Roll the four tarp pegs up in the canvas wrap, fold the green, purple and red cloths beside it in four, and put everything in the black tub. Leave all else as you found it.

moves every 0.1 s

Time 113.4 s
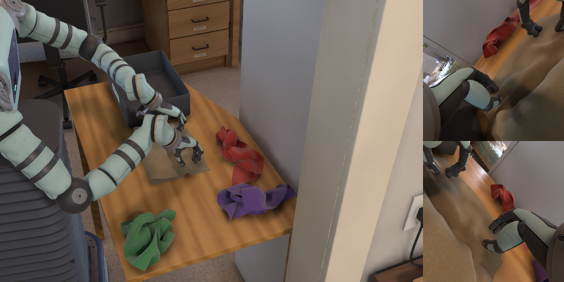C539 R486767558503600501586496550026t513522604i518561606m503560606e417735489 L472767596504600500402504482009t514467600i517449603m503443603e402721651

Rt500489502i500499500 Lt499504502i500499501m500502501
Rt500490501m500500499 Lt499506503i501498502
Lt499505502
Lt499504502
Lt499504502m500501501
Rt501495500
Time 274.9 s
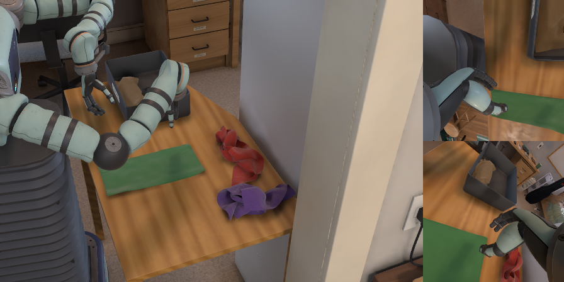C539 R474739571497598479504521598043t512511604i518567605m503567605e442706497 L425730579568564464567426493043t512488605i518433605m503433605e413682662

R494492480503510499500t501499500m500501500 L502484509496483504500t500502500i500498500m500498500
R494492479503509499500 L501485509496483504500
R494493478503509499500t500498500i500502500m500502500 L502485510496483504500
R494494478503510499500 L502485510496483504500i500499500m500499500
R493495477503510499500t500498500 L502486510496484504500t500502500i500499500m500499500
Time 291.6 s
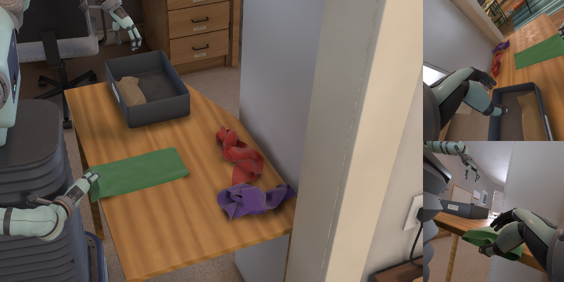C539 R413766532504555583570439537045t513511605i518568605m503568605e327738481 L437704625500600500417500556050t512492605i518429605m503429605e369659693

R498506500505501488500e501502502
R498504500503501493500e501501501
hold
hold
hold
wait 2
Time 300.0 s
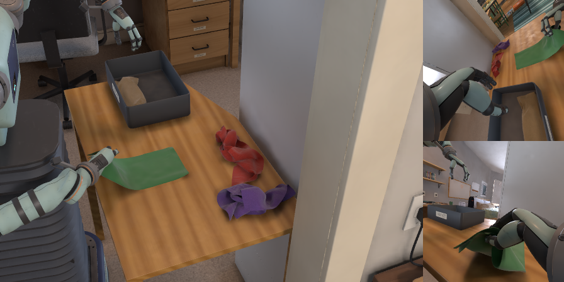C539 R430746542493562578580456541000t512532604i517543605m504543605e353737460 L437704625500600500417500556050t512492605i518429605m503429605e369659693

R515488507496500511500e536501493
R515490506496501511500
R515491506495501511500
R515493506495501511500
R515494505496500511500
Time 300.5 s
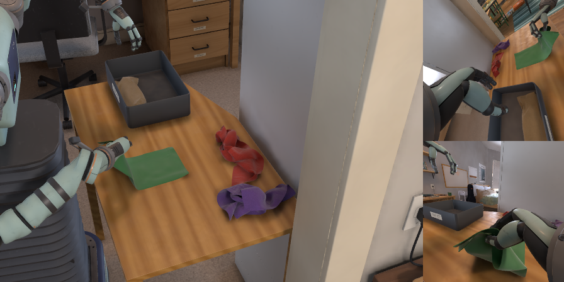C539 R439742545480566573587478544000t512532604i517543605m504543605e373737457 L437704625500600500417500556050t512492605i518429605m503429605e369659693

R515494505496500511500
R515495506495500511500
R516496507495500511500
R517498508496500512500e535493506
R519500508495500513500e536492508
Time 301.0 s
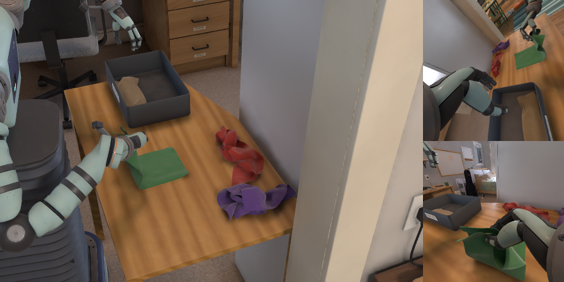C539 R447740549465565567589501545000t512532604i517543605m504543605e392733458 L437704625500600500417500556050t512492605i518429605m503429605e369658693

R520502508494500513500e537490509
R521504508494500513500
R521505508494500514500
R521506508494501514500
R519508508495501512500
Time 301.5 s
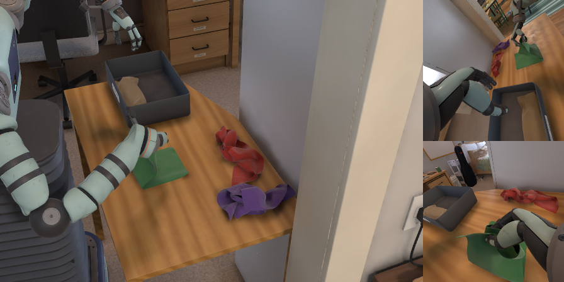C539 R459743553448561560585530543000t512532604i517543605m504543605e412726464 L437704625500600500417500556050t512492605i518429605m503429605e369658693

R517509507495500510500
R516511507496500509500
R516514507496500508500
R514515506496500508500
R512514505496501509500
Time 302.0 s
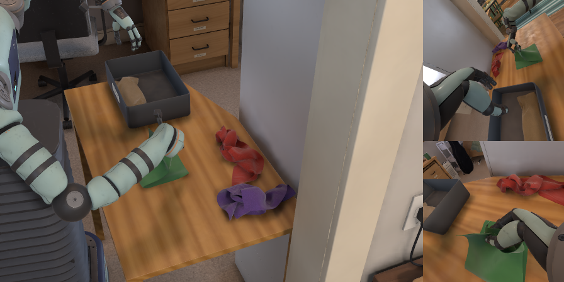C539 R468751557437555555578548540000t512532604i517543605m504543605e422724473 L437704625500600500417500556050t512492605i518429605m503429605e368658693

R510512504497501507500
R508511503498500505500
R506511502498500504500
R506510502498500503500
R505509502498500503500
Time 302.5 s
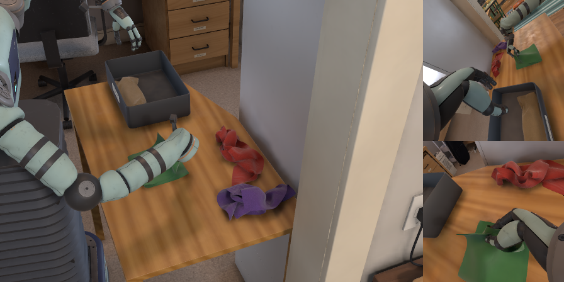C539 R472758559431550553572559538000t512532604i517543605m504543605e427723480 L437704625500600500417500556050t512492605i518429605m503429605e368658693

R504509502498500503500
R502509502498500503500
R502508501498501503500
R501505500499501502500
R499501499500500501500
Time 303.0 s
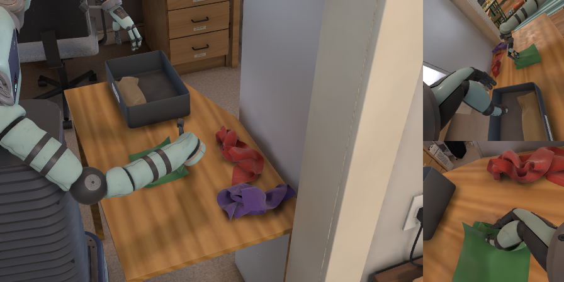C539 R474763560429547552568564536000t512532604i517543605m504543605e429723485 L437704625500600500417500556050t512492605i518429605m503429605e368658693

R499499499
hold
hold
hold
hold
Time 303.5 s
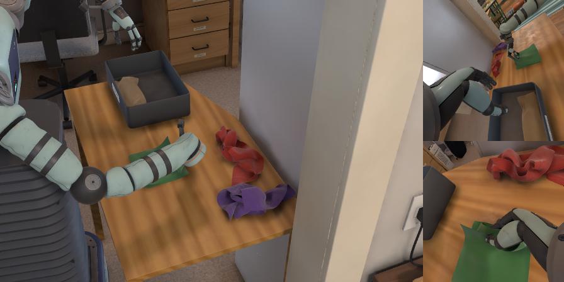C539 R474763560429547552568564536000t512532604i517543605m504543605e429723485 L437704625500600500417500556050t512492605i518429605m503429605e368658693

R496493499
R493487498499500501500
R492485497
R493484496500500501500
R493484497500500501500
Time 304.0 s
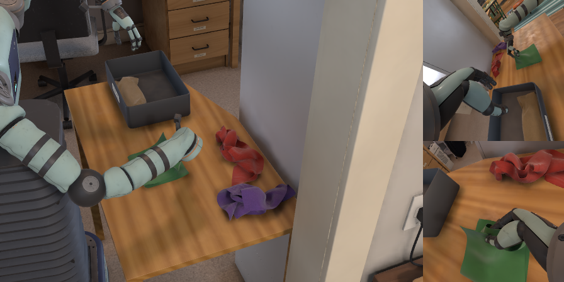C539 R471757559428547552567565535000t512532604i517543605m504543605e429721481 L437704625500600500417500556050t512492605i518429605m503429605e368658693

R493485497500500501500e500498495
R492485497500500502500e499498496
R493485497
R495490498
hold
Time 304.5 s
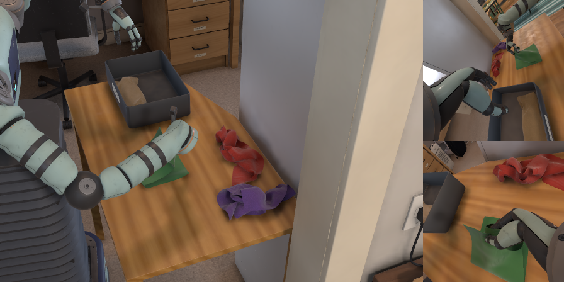C539 R468751558427545552566566535000t512532604i517543605m504543605e428719477 L437704625500600500417500556050t512492605i518429605m503429605e368658693

hold
hold
hold
hold
hold
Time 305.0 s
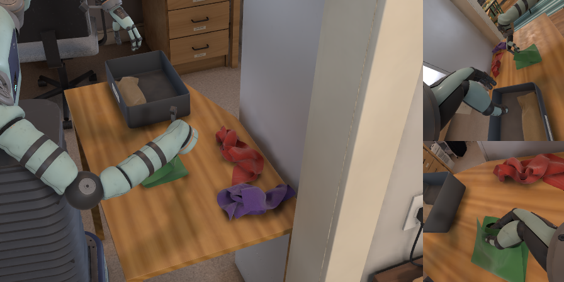C539 R468751558427545552566566535000t512532604i517543605m504543605e428719477 L437704625500600500417500556050t512492605i518429605m503429605e368658693

hold
hold
hold
hold
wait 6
R493493497502500494500
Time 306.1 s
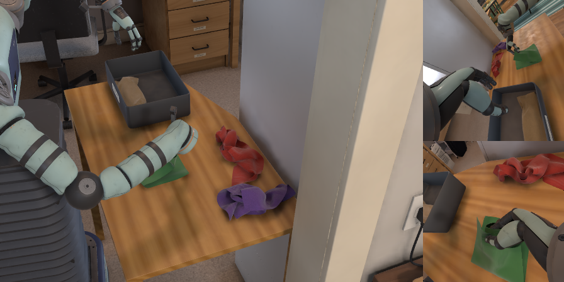C539 R468751558427545552566566535000t512532604i517543605m504543605e428719477 L437704625500600500417500556050t512492605i518429605m503429605e368658693

R486487494504500489500
R483486492505500487500
R483487492506499486500
R484488492506499487500
R484490493506500487500
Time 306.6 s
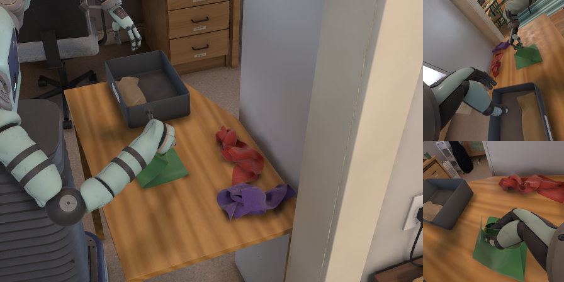C539 R461745554439556556580545540000t512532604i517543605m504543605e418723466 L437704625500600500417500556050t512492605i518429605m503429605e368658693

R483492493505500487500
R483493493505500488500
R482494493506500488500
R482494493506500488500e472514492
R482495493505500488500
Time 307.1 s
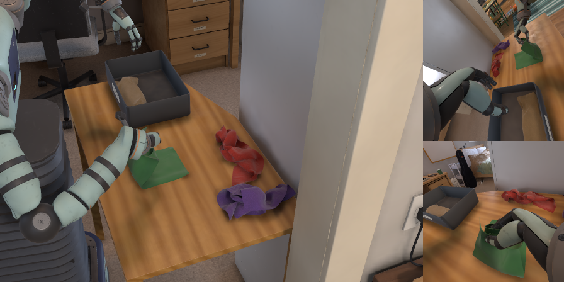C539 R452742551455563563588520543000t512532604i517543605m504543605e404729459 L437704625500600500417500556050t512492605i518429605m503429605e369658693

R482496493505500488500
R482496494505499488500
R482498493505499487500
R482500493505500488500
R482501493505500489500
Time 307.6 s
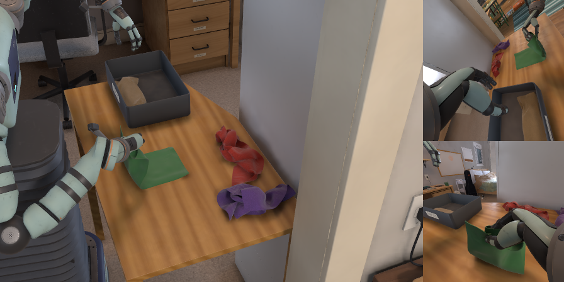C539 R443741547470567568590495544000t512532604i517543605m504543605e386734456 L437704625500600500417500556050t512492605i518429605m503429605e369659693

R481503493506500489500e461509502
R481506493505500488500e459508504
R481507493505499488500e460505504
R482507493505499489500
R484508493505500489500
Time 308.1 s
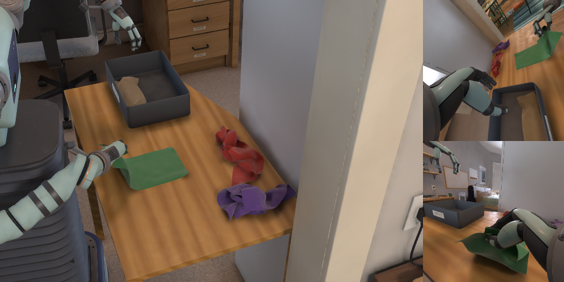C539 R434745543484565575586471543000t512532604i517543605m504543605e364737457 L437704625500600500417500556050t512492605i518429605m503429605e369659693

R485509494505500489500
R487510494503500491500
R488510495502500494500
R489511496502500496500
R490512496502500496500
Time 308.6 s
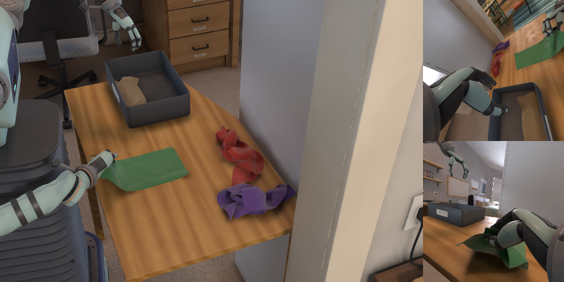C539 R428750541494561579581457540000t512532604i517543605m504543605e349736460 L437704625500600500417500556050t512492605i518429605m503429605e369659693

R491513496501500496500
R492513497501499496500
R495508498
hold
hold
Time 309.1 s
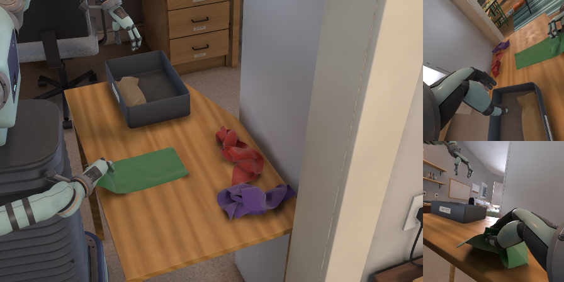C539 R425756539496560580578452540000t512532604i517543605m504543605e344737463 L437704625500600500417500556050t512492605i518429605m503429605e369659693

hold
hold
hold
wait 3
R495506498501499498500
R491513496502498496500
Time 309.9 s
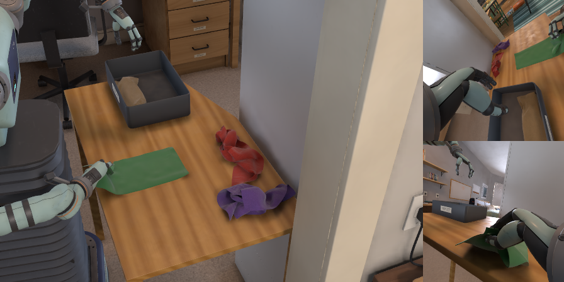C539 R424758539497560580577450541000t512532604i517543605m504543605e343737463 L437704625500600500417500556050t512492605i518429605m503429605e369659693

R490514495502498496500
R491513495502498497500
R493512496502497497500
R494510497501497496500
R495507498501498496500
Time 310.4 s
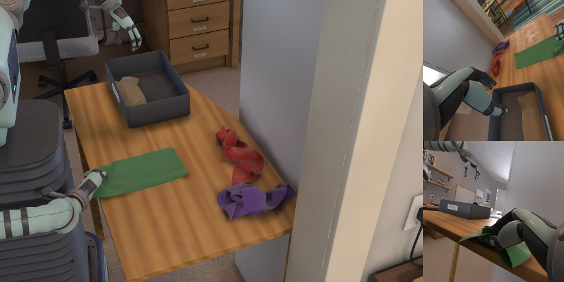C539 R420765537497557582571443542000t512532604i517543605m504543605e339738468 L437704625500600500417500556050t512492605i518429605m503429605e369659693

R497504499501498497500
R498501499501498498500t503514495i500491496m500497498
R500500500501498500500t502505499i501499499m500501500
R501500501500498501500t501496501i501508500m500507500
R500499501500497501500t501498501i500506500m500505500
